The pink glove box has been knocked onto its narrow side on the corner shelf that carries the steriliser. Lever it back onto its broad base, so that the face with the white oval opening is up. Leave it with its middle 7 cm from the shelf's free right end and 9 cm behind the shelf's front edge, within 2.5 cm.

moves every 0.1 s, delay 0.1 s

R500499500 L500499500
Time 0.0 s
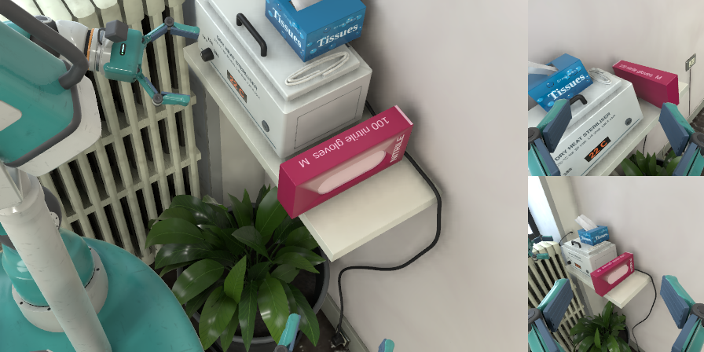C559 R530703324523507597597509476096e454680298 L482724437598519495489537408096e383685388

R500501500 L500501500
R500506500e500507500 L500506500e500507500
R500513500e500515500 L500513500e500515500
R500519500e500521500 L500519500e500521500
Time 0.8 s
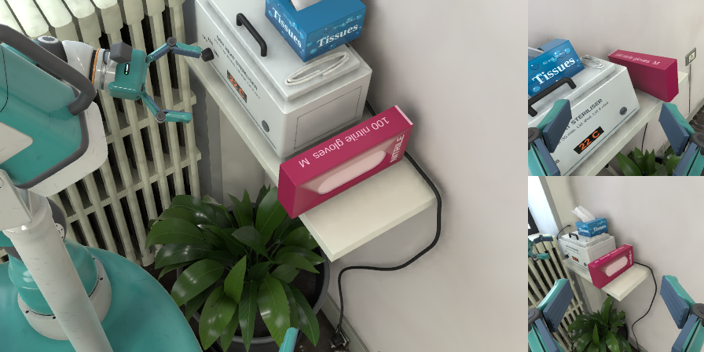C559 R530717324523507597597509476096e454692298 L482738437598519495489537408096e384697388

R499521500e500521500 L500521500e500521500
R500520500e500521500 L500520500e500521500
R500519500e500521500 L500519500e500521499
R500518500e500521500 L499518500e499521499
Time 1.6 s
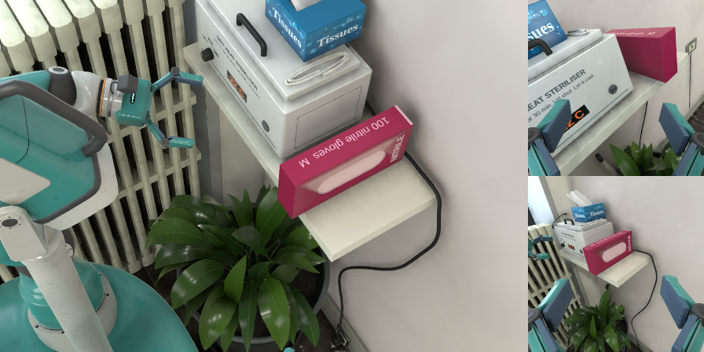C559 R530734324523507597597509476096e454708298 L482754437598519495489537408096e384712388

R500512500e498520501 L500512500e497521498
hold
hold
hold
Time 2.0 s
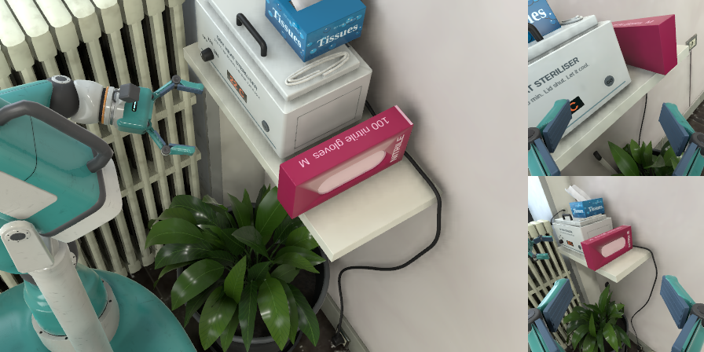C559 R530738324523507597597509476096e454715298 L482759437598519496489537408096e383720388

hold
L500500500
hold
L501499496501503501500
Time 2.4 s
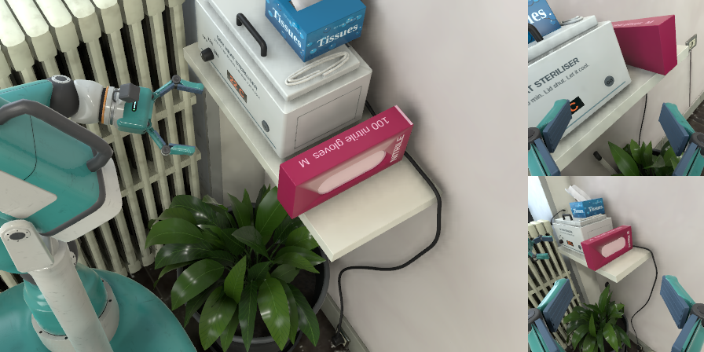C559 R530738324523507597597509476096e454715298 L482759437598519495489537408096e383720388

L504499492503507502500
L508499485507514503500
L511498478511520505500
L512499472514526507500
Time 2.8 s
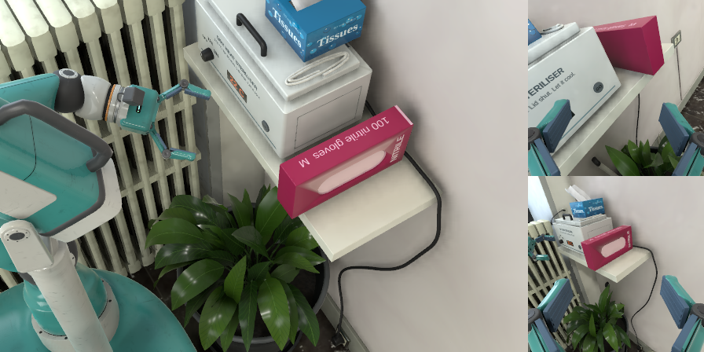C559 R530738324523507597597509476096e454715298 L485758431595525479470545416096e383720394

L512499469516529508500
L511500470519530508500
L510501473520530508500
L508502476522530508500
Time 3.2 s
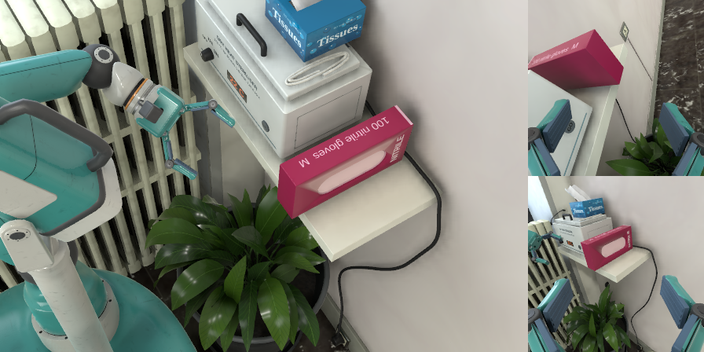C559 R530738324523507597597509476096e454715298 L490759418575546452434556451096e388719407

L506502479523529508500
L505502484525528507500
L504503487526527506500
L504503490528526504500
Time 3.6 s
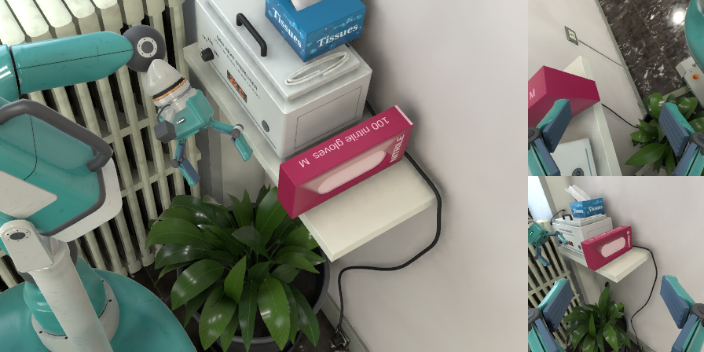C559 R530738324523507597597509476096e454715298 L493760411546572448417556504096e399719416

L505501493529525501500
L508498493530523495500
L511497492530521489500
R499499499 L512495491530516487500
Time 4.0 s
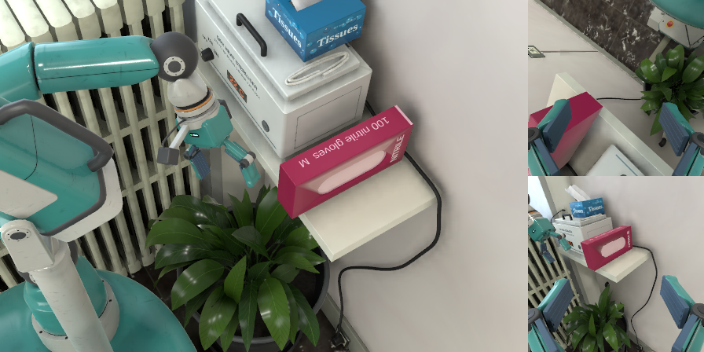C559 R530738324523507597597509476096e454715298 L497760408535589471429546554096e405718417

L513494491530511488500
L514492490531509492500
L515491488531507496500
L517489485527506499500
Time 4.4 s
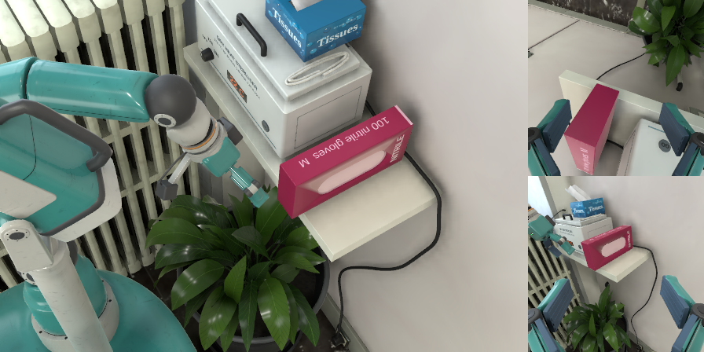C559 R530738324523507597597509476096e454715298 L503757403543590506443522579096e408717415

R500499500 L516488484522506501500
L512491487515505501500
L508494491509504500500
L504496496
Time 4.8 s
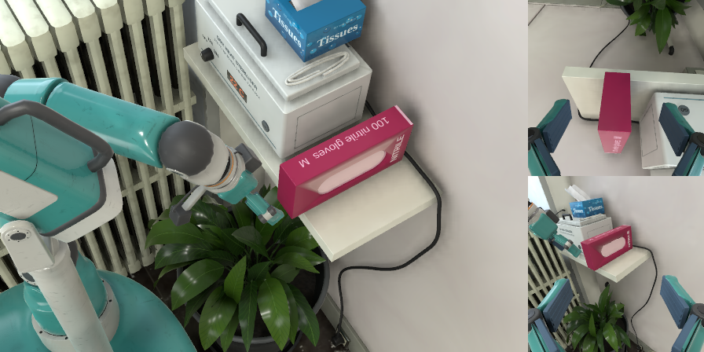C559 R530738324523507597597509476096e454715298 L508754398543587525449501586096e417715410

L501498498
L500499500500500500500
hold
hold
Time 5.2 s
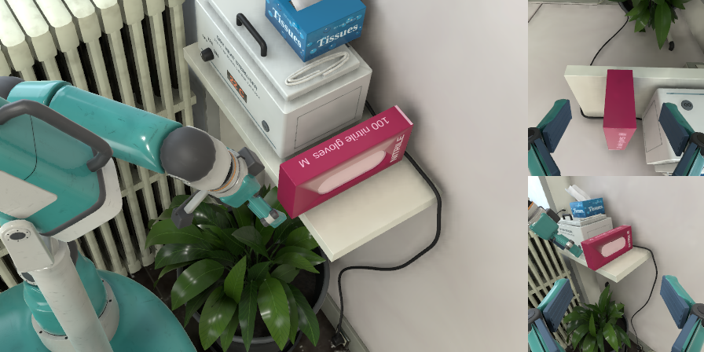C559 R530738324523507597597509476096e454715298 L509754398543587525449500586096e418715409

hold
hold
hold
hold
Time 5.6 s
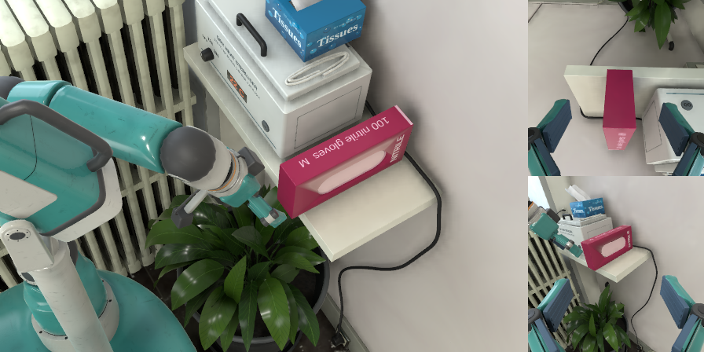C559 R530738324523507597597509476096e454715298 L509754398543587525449500586096e418715409

L503500504500500500476
L508503508
L516510513500499500500
L521515515
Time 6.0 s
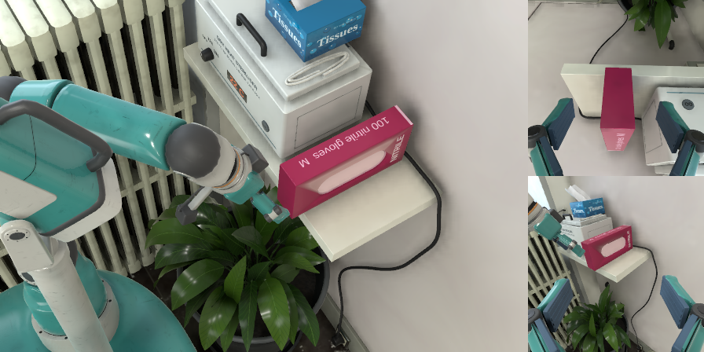C559 R530738324523507597597509476096e454715298 L512756401543587525449500586079e420715410

L519516513500499500500
L515513510
L509509506
L506505503
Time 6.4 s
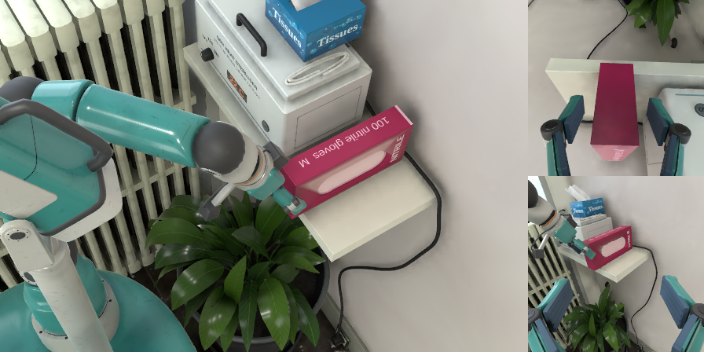C559 R530738324523507597597509476096e454715298 L518761405542587526448500586072e424716410

hold
hold
L500499500500499500473
hold
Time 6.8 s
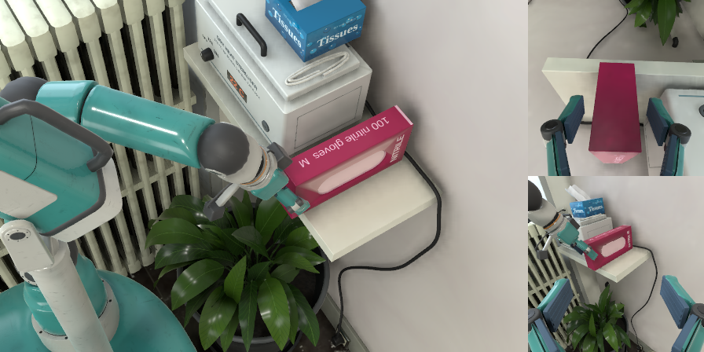C559 R530738324523507597597509476096e454715298 L519762406543587526448500586072e425716410

hold
hold
hold
hold
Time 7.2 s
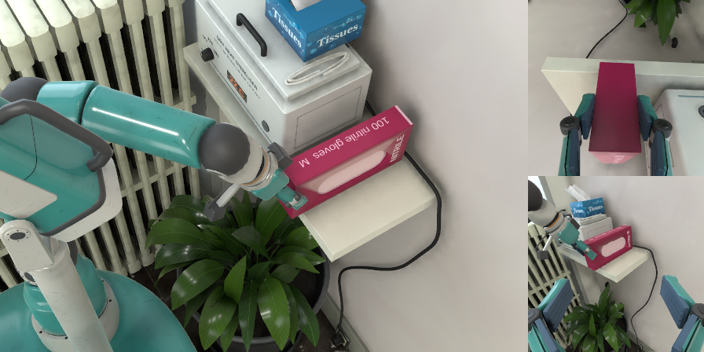C559 R530738324523507597597509476096e454715298 L519763406542587526447500585047e426716410

hold
L499498500500500500496
hold
hold
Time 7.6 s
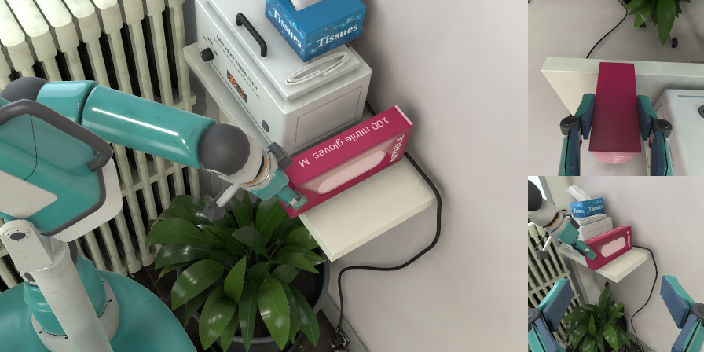C559 R530738324523507597597509476096e454715298 L519762406542587526448500585047e425716410

hold
hold
hold
hold
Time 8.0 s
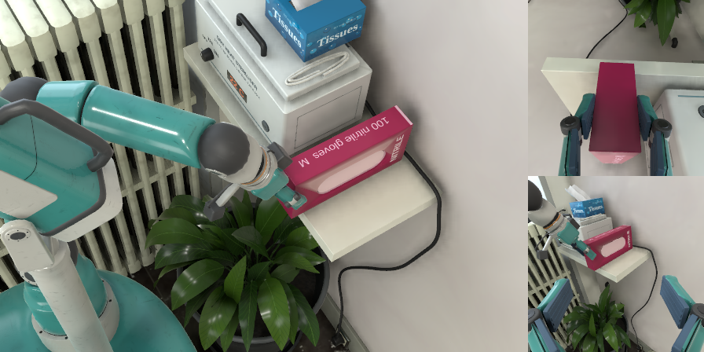C559 R530738324523507597597509476096e454715298 L519762406542587526448500585047e425716410

hold
L500498499
hold
hold
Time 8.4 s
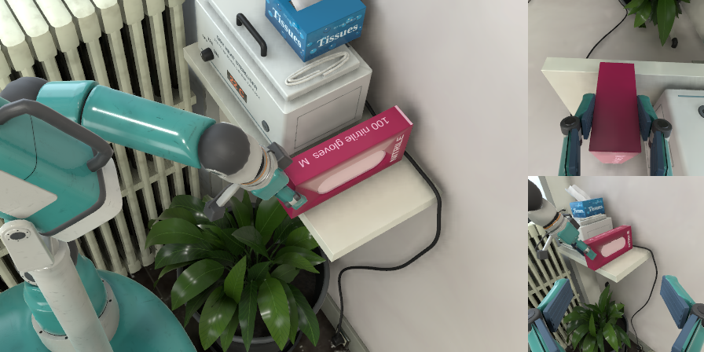C559 R530738324523507597597509476096e454715298 L519762406542587526447500585047e426716410

hold
L501498497
L503498493500501499500
L506498486498501498500
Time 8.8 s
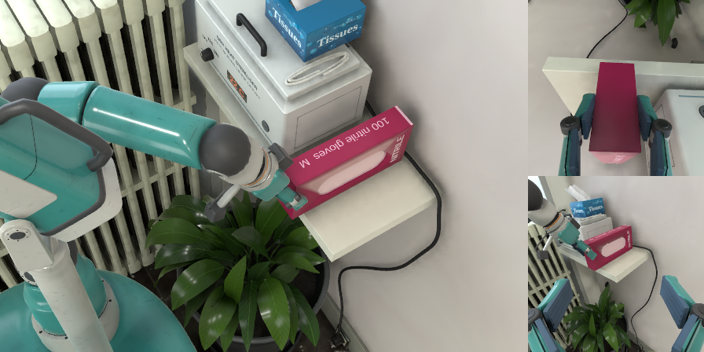C559 R530738324523507597597509476096e454715298 L520762405542587526447500585047e426716409

L509497480496501497500
L511496479491501495500
L510495481487501492500
L506495486485501491500
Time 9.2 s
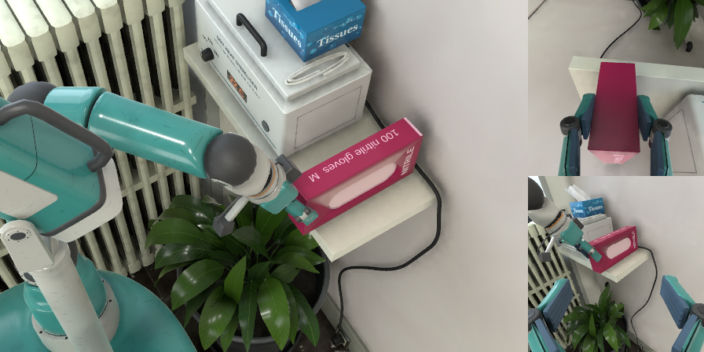C559 R530738324523507597597509476096e454715298 L524762397548586516448513584047e428716408

L504497491485501491500
L503497494484501491500
L501498495484501490500
L500499497485500490500
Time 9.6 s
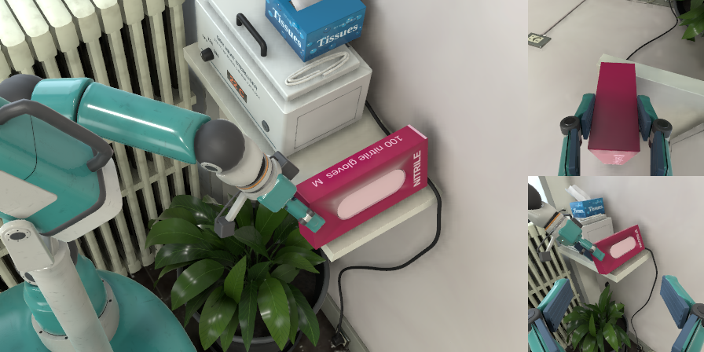C559 R530738324523507597597509476096e454715298 L526761394560580496452539579047e421716412

L500499498485500491500
L500500498485501491500
L500501499485501491500
L499501500486500492500
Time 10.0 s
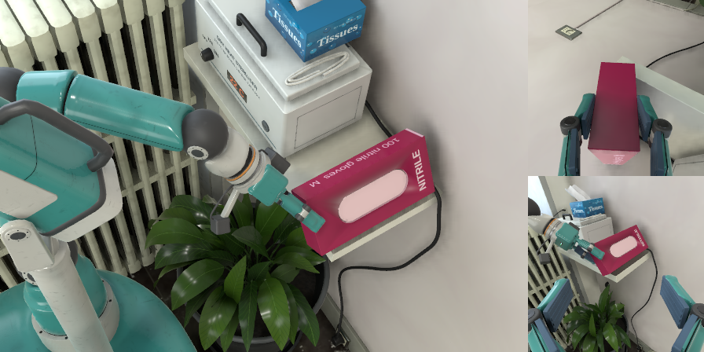C559 R530738324523507597597509476096e454715298 L526762393568570481459559570047e416717415

L499502501487500493500
L499502501489500493500
L499502502490500494500
L499501502491500495500
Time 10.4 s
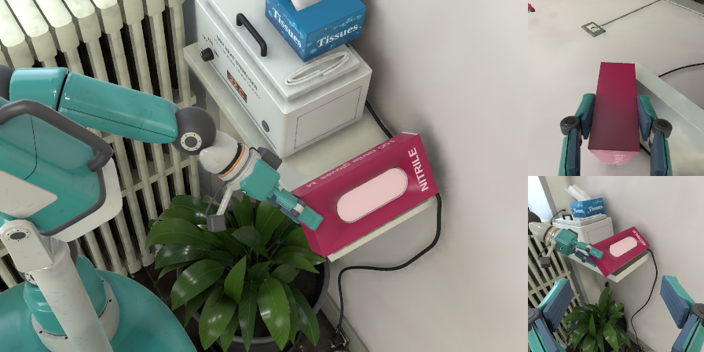C559 R530738324523507597597509476096e454715298 L526764393576556469467576556047e411717417

L499502502492500496500
L499502501492500496500
L498502501492500496500
L498503501493501497500
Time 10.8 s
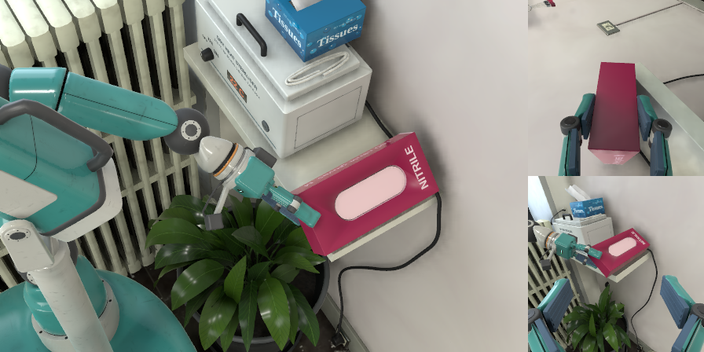C559 R530738324523507597597509476096e454715298 L525765394580547463473584547047e409718417

L498503502492501497500
L498504502491500496500
L498504503490500495500
L498505504489500495500
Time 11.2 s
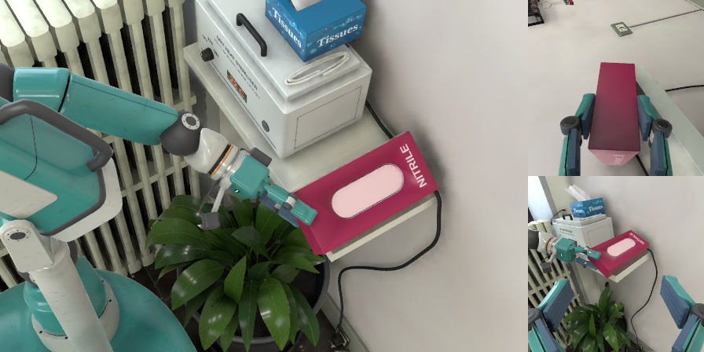C559 R530738324523507597597509476096e454715298 L524767395583536457479591536047e410718418

L498506504488500495500
L498508504487500494500
L497509504486500493500
L498508504486499494500
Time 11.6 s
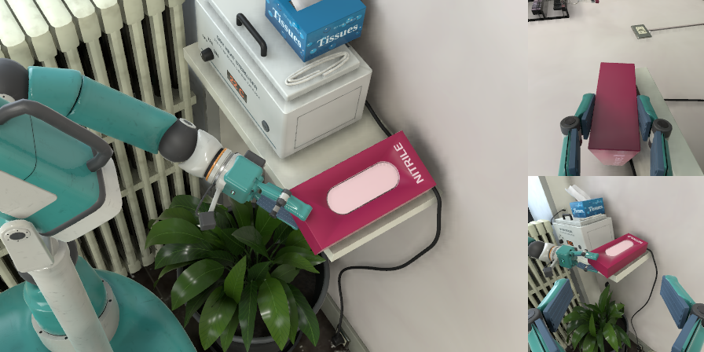C559 R530738324523507597597509476096e454715298 L523770397586517452490598518047e415719421

L498507504488499495500
L499506502490500496500
L499505502492500497500
L499503501495500499500
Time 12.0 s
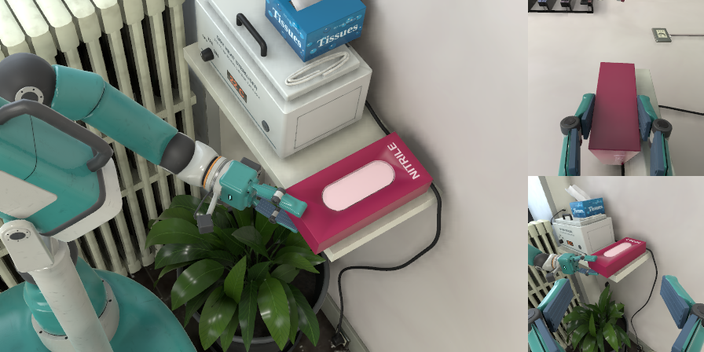C559 R530738324523507597597509476096e454715298 L523773399587502451499600502047e421721425

L499501500497500500500
hold
hold
hold
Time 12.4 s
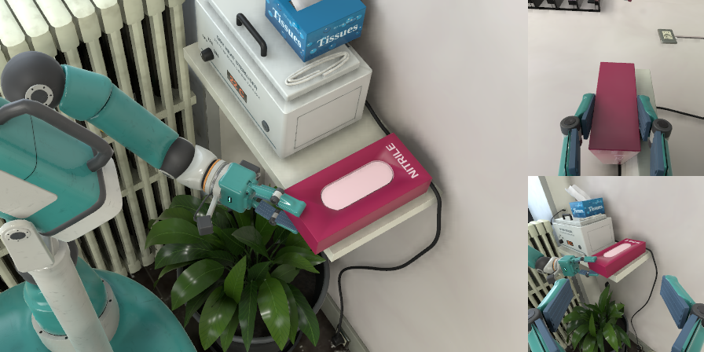C559 R530738324523507597597509476096e454715298 L523774399587500451500600500047e423721426

hold
hold
L500500499
hold
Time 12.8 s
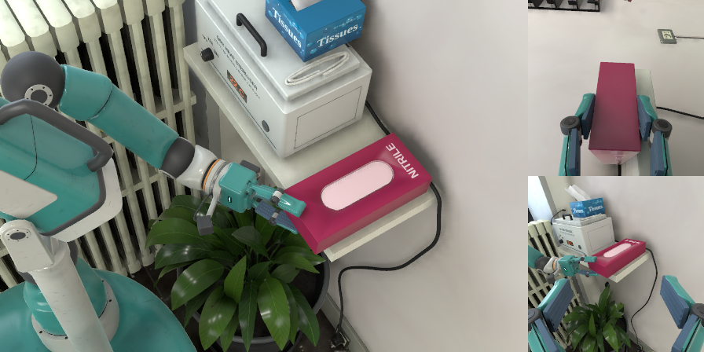C559 R530738324523507597597509476096e454715298 L523774399587500451500600500047e423721426

hold
hold
L500500500500501500519
hold
hold
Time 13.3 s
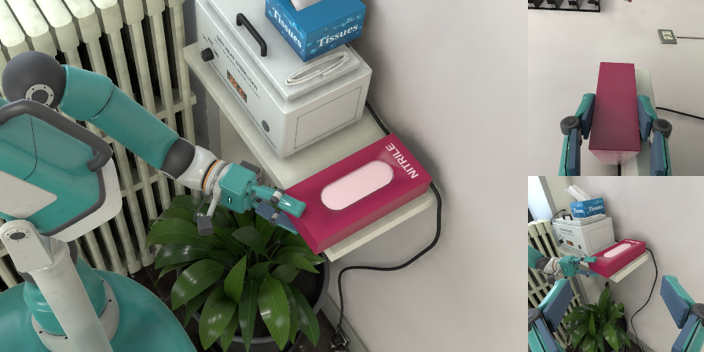C559 R530738324523507597597509476096e454715298 L523774399587499451501600499047e423721426

hold
hold
hold
L498499499500501500519
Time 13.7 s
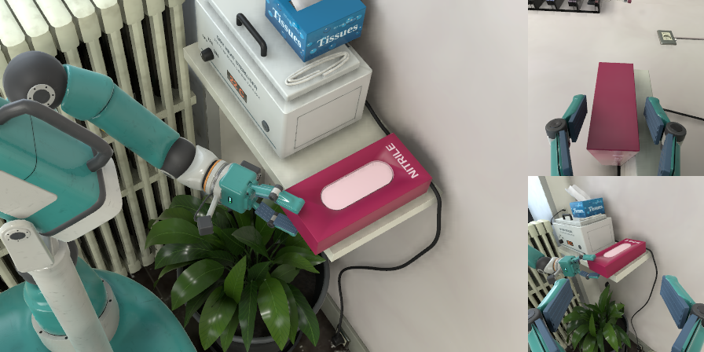C559 R530738324523507597597509476096e454715298 L523774399587500450500600500066e423721426

L494499497500503500500
L488498494500507500500
L481496491500511500500
L475494490500514500500
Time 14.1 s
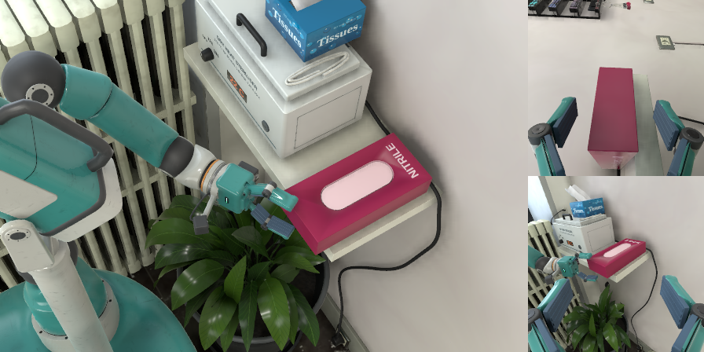C559 R530738324523507597597509476096e454715298 L519774397583500445500600500085e421721426

L471492490500516500500
L470487491500516500500
L469483492500516500500
L473483494500514500500
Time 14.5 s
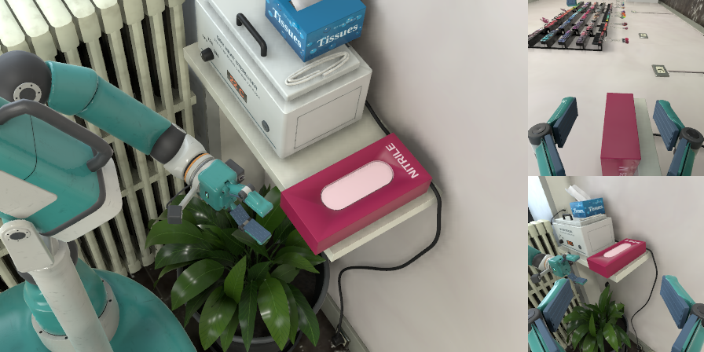C559 R530738324523507597597509476096e454715298 L509771393571500430500600500085e417720426

L481486496500510500500
L489491498500506500500
hold
hold
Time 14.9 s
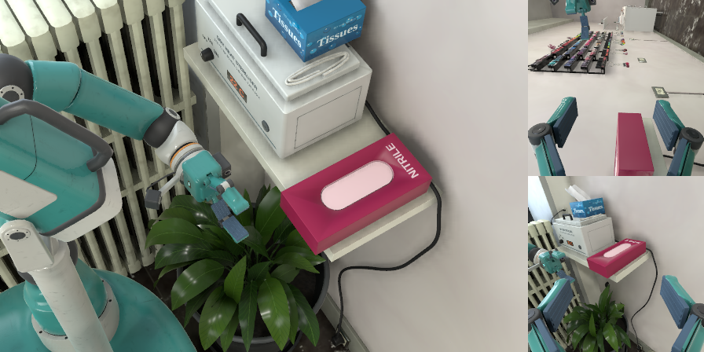C559 R530738324523507597597509476096e454715298 L500765391560500420500600500085e412720423

hold
hold
hold
L500498500
hold
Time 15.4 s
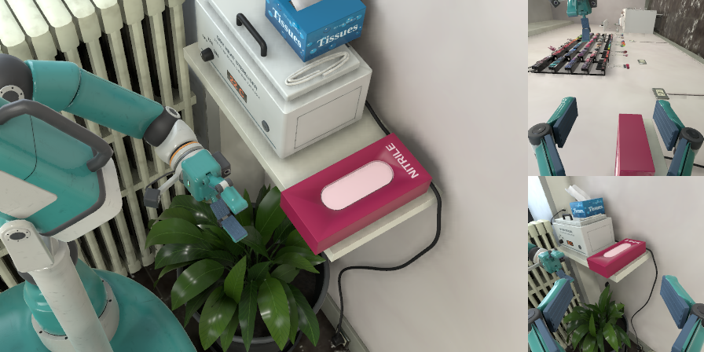C559 R530738324523507597597509476096e454715298 L500765391559500420500600500085e412720423

hold
L500499500
hold
hold
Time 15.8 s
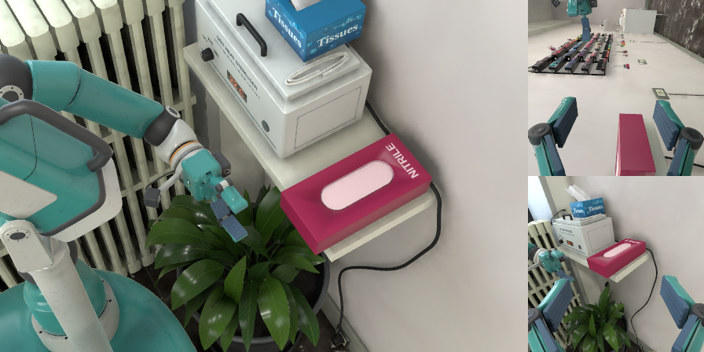C559 R530738324523507597597509476096e454715298 L500765391559500420500600500085e412720423

hold
hold
hold
hold
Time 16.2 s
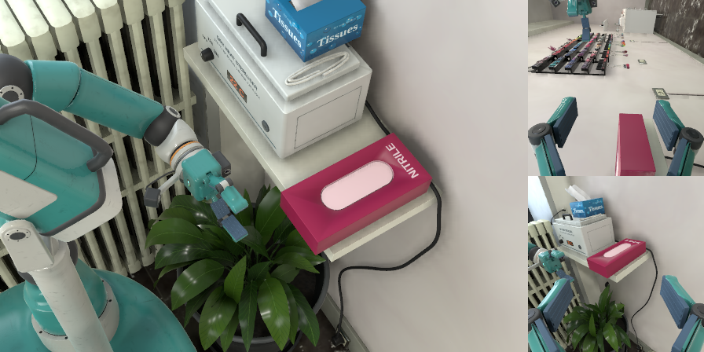C559 R530738324523507597597509476096e454715298 L500765391559500420500600500085e412720423

done
